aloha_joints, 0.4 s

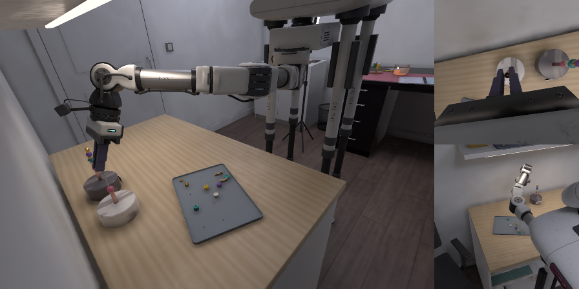R joints -17 100 87 58 99 78 -41, 973 -143 178, 43 -1 -90, -3 -100 0, 12. Torso joints 583. Base. Camera 1066 414 458, -60 -64 -48, -69 71 -9
[-0.299, 1.747, 1.524, 1.016, 1.732, 1.366, -0.714, 0.11, 0.583, 0.000, 0.000, 0.000]

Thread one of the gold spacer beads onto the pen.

[-0.315, 1.712, 1.546, 1.054, 1.756, 1.331, -0.742, 0.00, 0.583, 0.000, 0.000, 0.000]
